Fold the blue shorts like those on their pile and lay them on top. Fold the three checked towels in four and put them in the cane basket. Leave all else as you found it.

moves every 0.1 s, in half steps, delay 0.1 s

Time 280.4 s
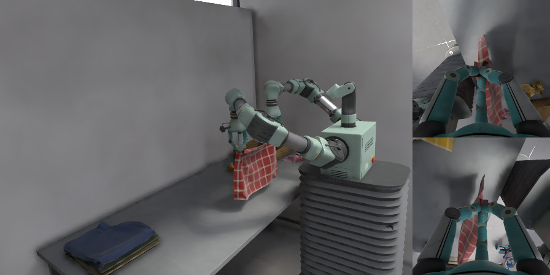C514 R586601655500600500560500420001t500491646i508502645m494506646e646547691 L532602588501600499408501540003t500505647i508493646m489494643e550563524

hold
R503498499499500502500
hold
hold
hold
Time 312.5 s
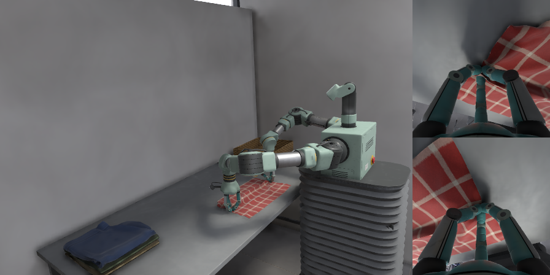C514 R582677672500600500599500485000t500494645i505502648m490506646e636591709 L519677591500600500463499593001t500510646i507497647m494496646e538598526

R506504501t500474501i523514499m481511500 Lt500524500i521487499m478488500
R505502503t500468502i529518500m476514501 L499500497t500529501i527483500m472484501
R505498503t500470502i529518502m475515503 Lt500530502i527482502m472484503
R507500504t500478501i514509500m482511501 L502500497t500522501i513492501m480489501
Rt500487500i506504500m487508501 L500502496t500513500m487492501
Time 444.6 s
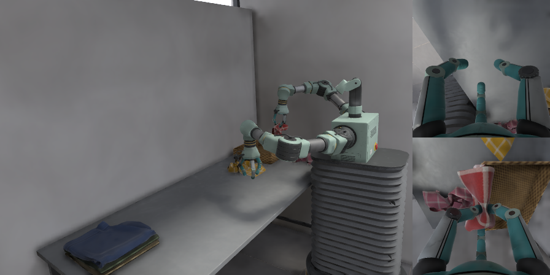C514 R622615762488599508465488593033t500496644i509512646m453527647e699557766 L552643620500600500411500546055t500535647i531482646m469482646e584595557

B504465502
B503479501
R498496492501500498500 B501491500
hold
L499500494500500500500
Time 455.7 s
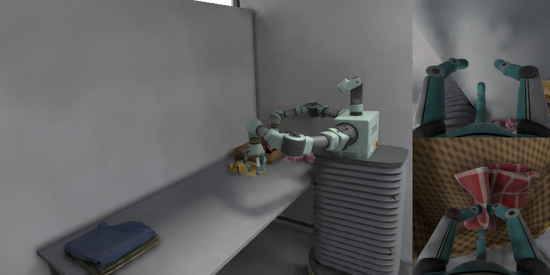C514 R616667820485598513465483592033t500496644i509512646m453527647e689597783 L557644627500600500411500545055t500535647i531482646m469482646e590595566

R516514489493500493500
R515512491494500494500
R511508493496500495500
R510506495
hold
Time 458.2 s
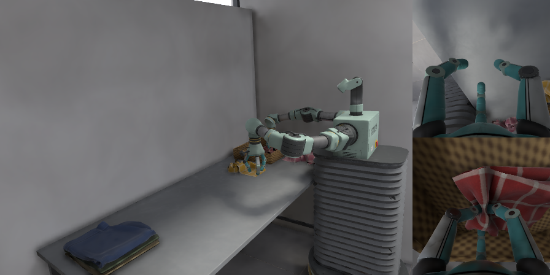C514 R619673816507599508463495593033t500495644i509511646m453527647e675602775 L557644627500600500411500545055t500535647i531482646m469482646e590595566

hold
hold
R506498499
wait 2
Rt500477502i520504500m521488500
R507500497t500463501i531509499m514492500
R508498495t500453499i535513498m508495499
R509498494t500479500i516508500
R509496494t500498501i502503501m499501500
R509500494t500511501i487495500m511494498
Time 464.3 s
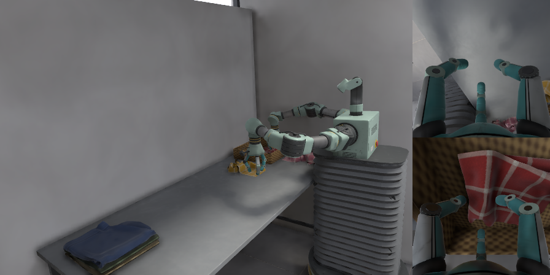C514 R624669812506600507465496594081t500460647i534519647m442533646e684595781 L557644627500600500411500545055t500535647i531482646m469482646e590595566

R501474498499504502500
R501474498499504502500
R501474498499506502500
R501474498499510502500
R499472497498516503500
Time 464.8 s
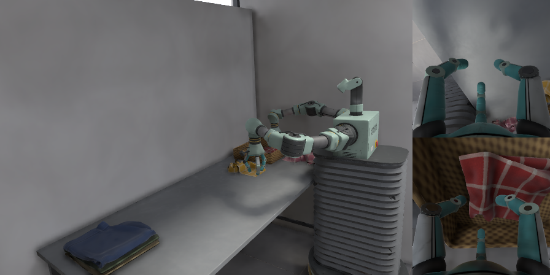C514 R623664812505600506468496595081t500460647i534519647m442533646e684592780 L557644627500600500411500545055t500535647i531482646m469482646e590595566

R499472497498526503500
R498472499498534503500
R498472499498540503500
R498472499497540505500
R498474496497542505500
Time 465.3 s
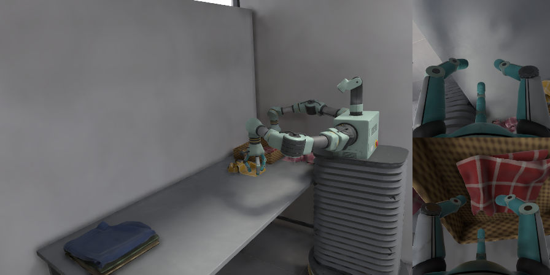C514 R622659811504600504488497599081t500460647i534519647m442533646e684590779 L557644627500600500411500545055t500535647i531482646m469482646e590595566

R498476496497542505500
R498478499498542503500
R497480498498542503500
R498482499498542503500
R499486497497542505500
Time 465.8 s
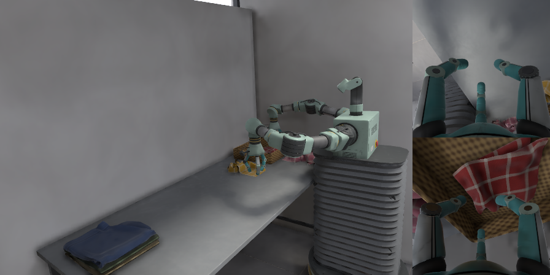C514 R621655811502600501517499598081t500460647i534519647m442533646e683589779 L557644627500600500411500545055t500535647i531482646m469482646e590595566

R501488498498544503500
R501490498499548502500
R501492498500550500500
R501492498500552500500
R501494498500552500500
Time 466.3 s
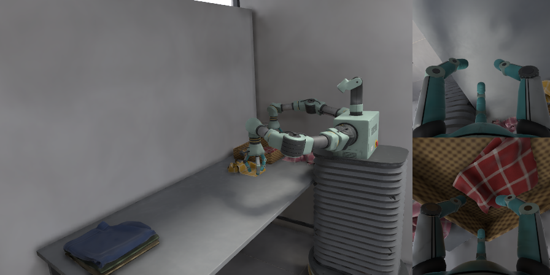C514 R620653811500600500548500588081t500460647i534519647m442533646e683588778 L557644627500600500411500545055t500535647i531482646m469482646e590595566

R502492497500552500500
R502494497500552500500
R502494497500552500500
R501494498500552500500
R501494498500552500500
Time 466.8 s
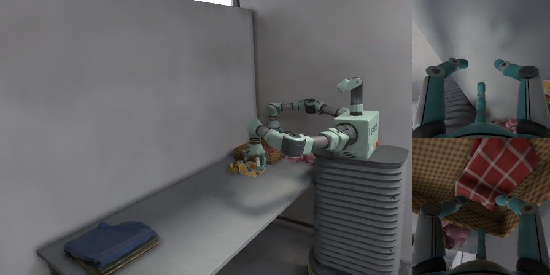C514 R619652811500600500576500565081t500460647i534519647m442533646e682588778 L557644627500600500411500545055t500535647i531482646m469482646e590595566

R503494499500552500500
R504496498502552501500
R504496498502552501500
R504496498501552503500
R503496499499552502500
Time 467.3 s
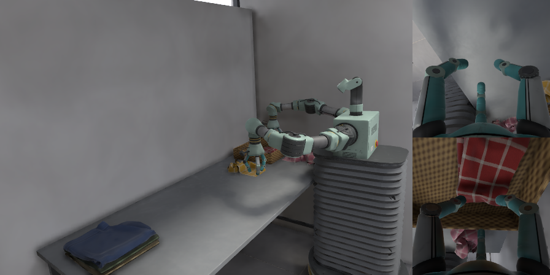C514 R619651810500600500594500533081t500460647i534519647m442533646e682588778 L557644627500600500411500545055t500535647i531482646m469482646e590595566

R503496499499552502500
R503498499498550499500
R504498498498550499500
R504500498498548499500
R506500499497550501500
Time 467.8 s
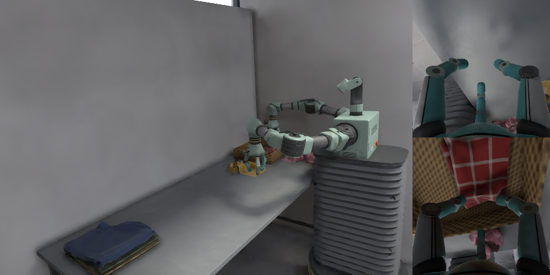C514 R619651810500600500600500498081t500460647i534519647m442533646e682588778 L557644627500600500411500545055t500535647i531482646m469482646e590595566

R504500500497548501500
R504502500497550501500
R503502499497548501500
R504504498497548501500
R504506498497548501500
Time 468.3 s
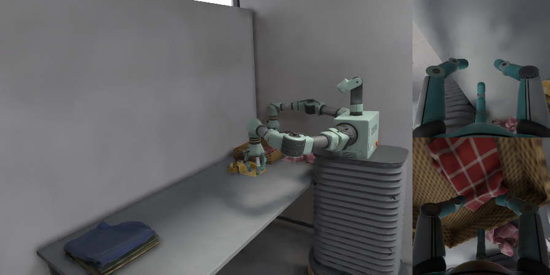C514 R619652811499600498593500464081t500460647i534519647m442533646e682589778 L557644627500600500411500545055t500535647i531482646m469482646e590595566

R506506499497548501500
R506508499497550501500
R506508499497548501500
R506508499497546501500
R504508498497544501500
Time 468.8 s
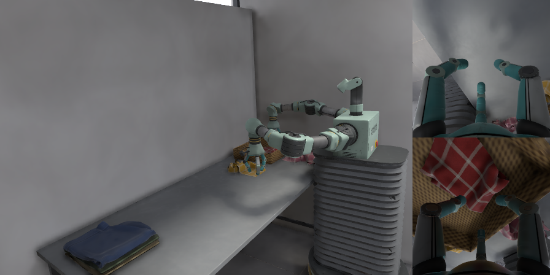C514 R619654811498600496576499435081t500460647i534519647m442533646e683591779 L557644627500600500411500545055t500535647i531482646m469482646e590595566

R504508498497540501500
R504508498497538501500
R504506500497534501500
R504506500497532501500
R504506500497528501500
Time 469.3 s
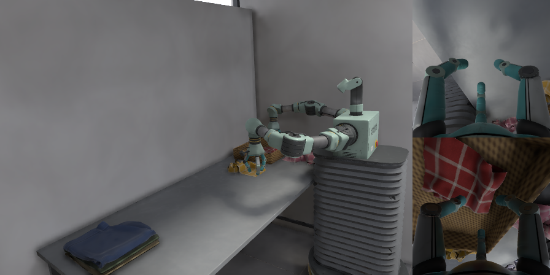C514 R619656810497600495556498417081t500460647i534519647m442533646e683592779 L557644627500600500411500545055t500535647i531482646m469482646e590595566

R504506498497526501500
R504504498499522502500
R504504498500520500500
R506502499500516500500
R506502499500512500500
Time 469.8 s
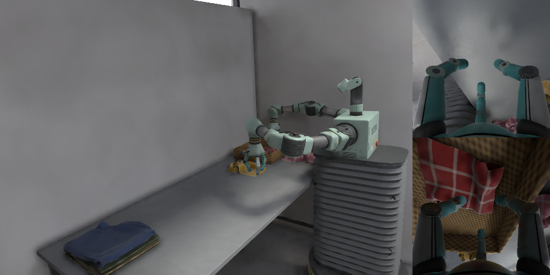C514 R619657810496600495541497409081t500460647i534519647m442533646e684593780 L557644627500600500411500545055t500535647i531482646m469482646e590595566

hold
hold
hold
hold
R502502501
R500506504
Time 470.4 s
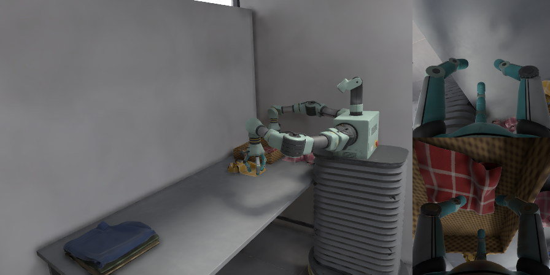C514 R619657811496600495537497407081t500460647i534519647m442533646e684593780 L557644627500600500411500545055t500535647i531482646m469482646e590595566

R496516510497502501500
R494522513
R493528512
R495530508499500502500
R499530506499500502500
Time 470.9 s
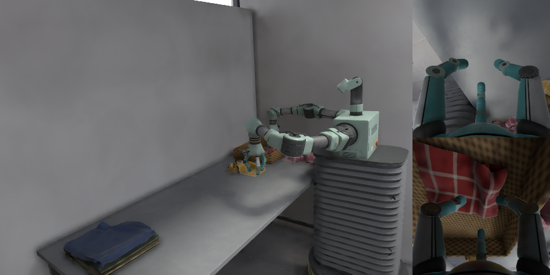C514 R617662813495600493537496407081t500460647i534519647m442533646e679598777 L557644627500600500411500545055t500535647i531482646m469482646e590595566

R502530504
R505530503
R504532500
R506532499
R505532496
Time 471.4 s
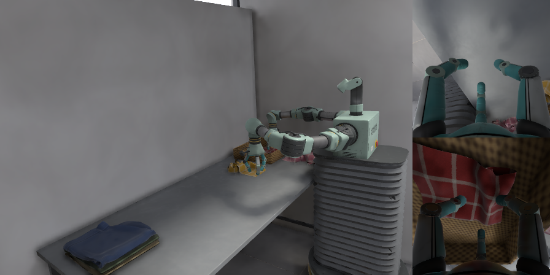C514 R617669814495600493537495407081t500460647i534519647m442533646e677603776 L557644627500600500411500545055t500535647i531482646m469482646e590595566

R505526496
R507520497
R506510499
hold
hold
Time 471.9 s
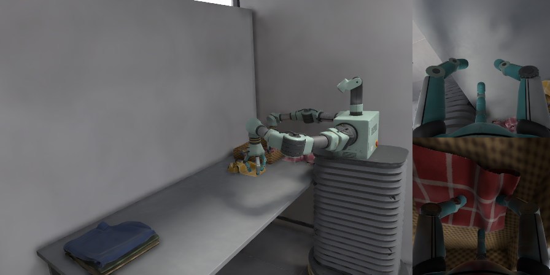C514 R617673814495600493537495407081t500460647i534519647m442533646e677605776 L557644627500600500411500545055t500535647i531482646m469482646e590595565

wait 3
R505498496
R508498495
hold
R507498497
hold
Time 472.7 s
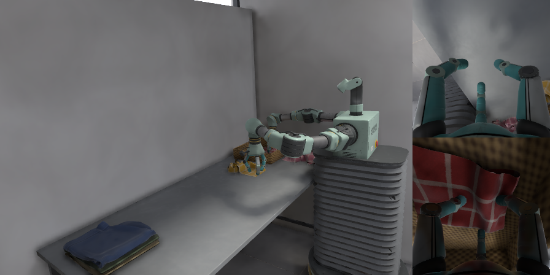C514 R617673814495600493536495407081t500460647i534519647m442533646e678605777 L557644627500600500411500545055t500535647i531482646m469482646e590595566

hold
hold
hold
R505502496
hold
R505504496
